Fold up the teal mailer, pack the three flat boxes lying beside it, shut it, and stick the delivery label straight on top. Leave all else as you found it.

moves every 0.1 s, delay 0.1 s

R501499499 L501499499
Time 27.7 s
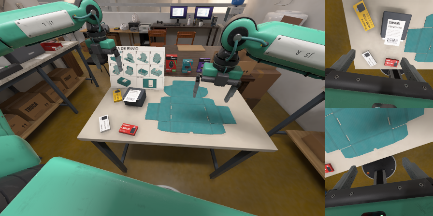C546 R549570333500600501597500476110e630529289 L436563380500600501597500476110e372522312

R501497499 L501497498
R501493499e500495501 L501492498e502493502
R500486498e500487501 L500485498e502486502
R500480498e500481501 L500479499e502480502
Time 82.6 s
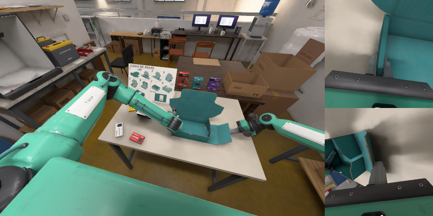C546 R608656343439577515575563481000e656571253 L523662366512582556597503475010e439567349

R487509502503500508500
R489508502501500503500
R489505501500500499500
R492493501498500492500e499487510
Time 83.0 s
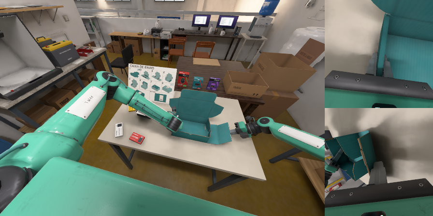C546 R604659344431570517568571483000e654577253 L523662366512582556597503475010e439567349

R492482501496500486523e501472511
R492477502496500483500
R490479502496500484540
R485480503497500487537
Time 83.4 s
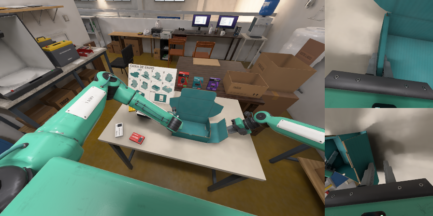C546 R602653345446583514580556480033e655569256 L523662366512582556597503476010e439567349

R481482504498500491522
R476486505
R472490507
R470495507e490496521
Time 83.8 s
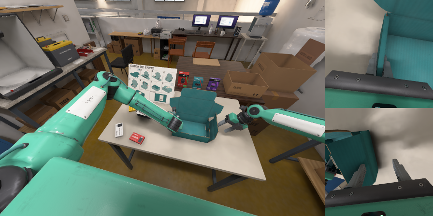C546 R593647347454588512585547478065e654562261 L523662366512582556597503476010e439567349

R470500507
R472506506
R474512505500500499495
R473513505501500497500
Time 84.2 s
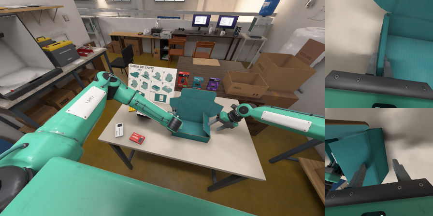C546 R582648350455588512586547478064e650561269 L523662366512582556597503476010e439567349

R475514505502501494500
R484511503503502492497
R495507502504503492493
R501505501505503492500e494490509
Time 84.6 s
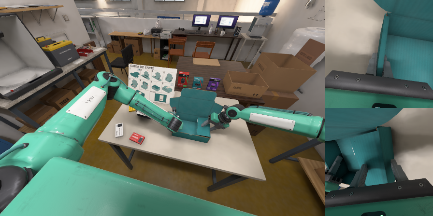C546 R574653352464592517589539478053e645560277 L523662366511582556597503476010e440567349

R503505502505503490494e492488512
R503507504507504487500
R503510506509504485494
R505510508511504484500
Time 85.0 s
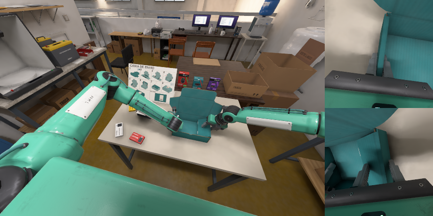C546 R576655354478594526593528476043e643556280 L523662366511582556597503476010e440567349

R505512508511503483494
R505512508512502483500
R506510509512502484495
R506507509512502485500
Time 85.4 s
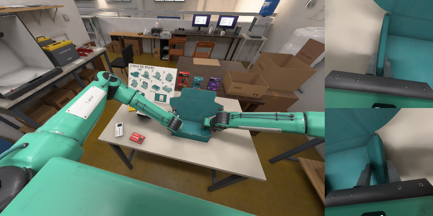C546 R578659357503590544597508476032e638558286 L523662366511582556597503476010e440567349

R506503508512501487484
R509499504510500490500
R512497502507501493500
R511498501504502495490
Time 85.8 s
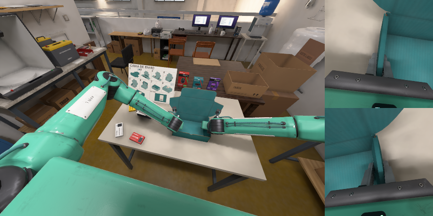C546 R580659359514582556597499477020e637562287 L523662366511582556597503476011e440567349

R507499501502501497490
R505500501500501497492
R504500500500502497494e495499505
R503500500500502498495e495499505
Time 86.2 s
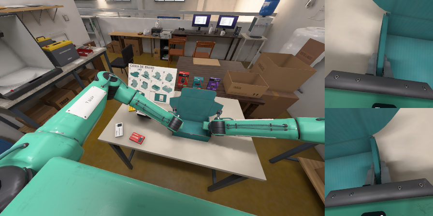C546 R581659359515581557597498477010e637562287 L523662366511582556597503476011e440567349

R503501501500502498495
R503501501499502498495
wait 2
R503504501499503498508
R502507501
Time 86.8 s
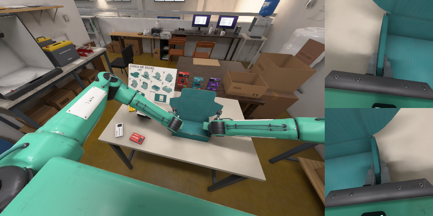C546 R581660359514581557597498478009e637562287 L523663366511582556597503476011e440568349

R502510501
R501512501499501498508
R501515500
R500516499499501499500
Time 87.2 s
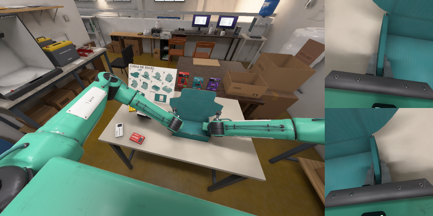C546 R581662360516581557597497477012e636564288 L523663366511582556597503476010e440568349

R500519499
R500522499e492516506
R501522500e493516505
Re495517503
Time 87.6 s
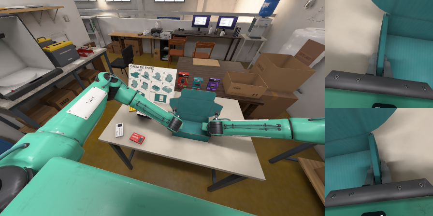C546 R581664361515583554597498477012e635564290 L523663367511582556597503476010e440568350

hold
hold
R501507501505502497519 L499499500502501500520
R501495501 L499494500
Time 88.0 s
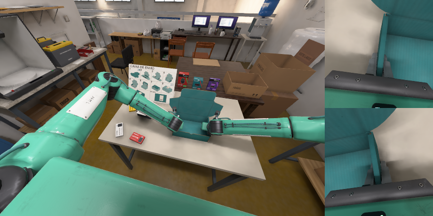C546 R581664361514583553597498477011e635563290 L524662367511582556597503476010e440568350

R500488501e501499499 L500488500e501490501
R499481499e502491499 L499481499
R497464492e507481494 L498466492
R498450485501499499500 L494452488500499500503
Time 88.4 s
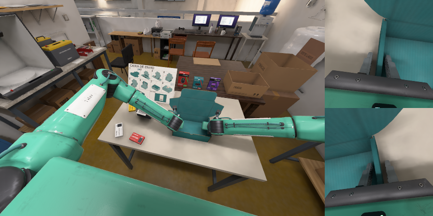C546 R581659359517582555597497475030e636561287 L523658366511581557597504476030e440563348

R505447483498493498500e508483491 L486444494498498500500e478463499
R513454482493486497500 L475447505495496500506e468463496
R519463475489480497500e526470460 L463457520493494500500e455467493
R518471465487476497500e527480454 L453468529491494500505e448475489
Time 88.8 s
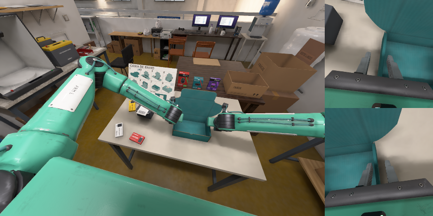C546 R583640353514583554599493485030e643549278 L518637364510583555598503478039e431549348

R512480459486474496500e522486459 L446479534491494499500e447483486
R506486459486473496500e515491467 L444488535491494499507
R502490461486473496500e510493475 L443497536489492500500
R500493461485474495500e509501480 L443503536487491500508
